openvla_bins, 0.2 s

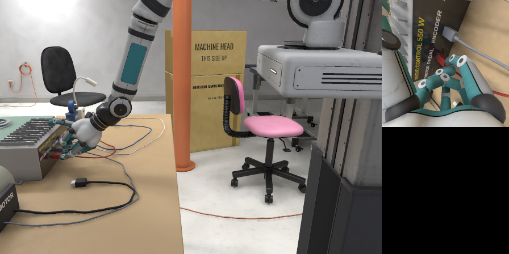R -417 86 977, -77 63 14, 57 76 -31, 86, tips 0 -119 127, 12 -3 146, -13 -17 93, -6 11 147, 12 4 124. Camera 452, 1 -95 -32

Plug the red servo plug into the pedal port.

123 125 127 128 128 128 138 128 128 128 128 128 128 128 128 128 128 128 128 128 128 128
